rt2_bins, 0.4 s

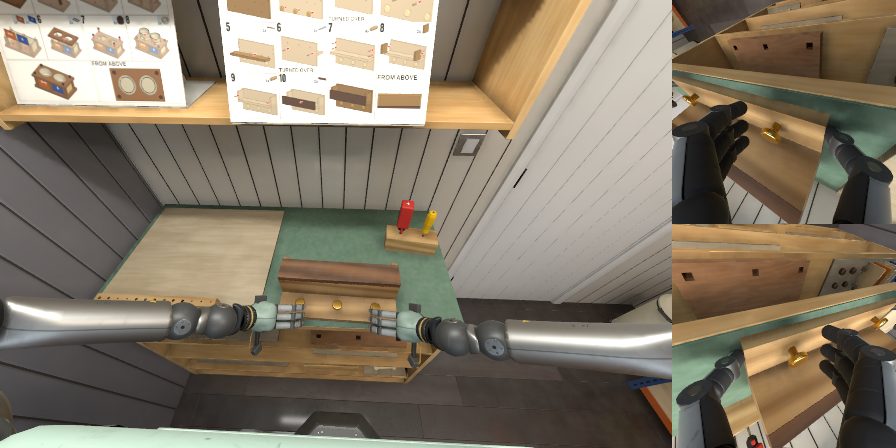R 433 -139 901, 45 48 -75, -22 88 43, 88, tips 0 -55 145, 23 51 147, 0 50 147, -23 50 147. L 442 165 901, 42 -51 -75, 28 86 -43, 88, tips 0 56 144, 23 -49 147, 0 -49 147, -23 -49 147. Base. Head 2 47. Camera 133 4 1644, 68 3 -73, 4 -100 0

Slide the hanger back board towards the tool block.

0 128 135 129 128 128 128 94 128 130 128 128 128 128 128 128 128 128 128 128 128 121 128 128 128 128 96 128 124 128 128 128 128 128 128 128 128 128 128 128 128 128 128 128
